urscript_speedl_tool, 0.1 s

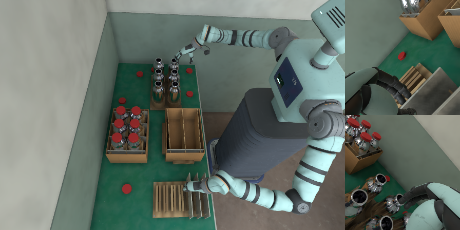R 113 774 855, 0 100 0, -100 0 -2, 60, tips 13 3 105, 20 75 105, 5 76 105. L 144 958 208, -1 100 0, 100 1 3, 15, tips 13 -25 104, 20 -53 105, 5 -53 105. Base. Camera 1086, 5 84 54, 100 -6 0

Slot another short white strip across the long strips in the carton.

speedl(in_tool([0.000, 0.000, 0.000, 0.00, 0.00, 0.00]), a=5) # right
rq_move(65) # right
set_thumb([0.000, 0.000, 0.000]) # right
set_index([0.000, 0.000, 0.000]) # right
set_middle([0.000, 0.000, 0.000]) # right
speedl(in_tool([0.000, 0.000, 0.000, 0.00, 0.00, 0.00]), a=5) # left
rq_move(234) # left
set_thumb([0.000, 0.000, 0.000]) # left
set_index([0.000, 0.016, 0.001]) # left
set_middle([0.000, 0.000, 0.000]) # left
set_base([0.000, 0.000, 0.00])
